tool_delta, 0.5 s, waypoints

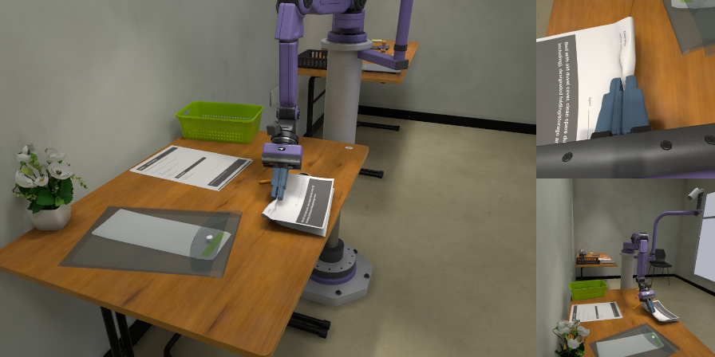R 20 485 855, -14 70 -70, -98 0 20, 4. Camera 526, 0 46 89, 100 0 0

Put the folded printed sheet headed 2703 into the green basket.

R564502437500502500496
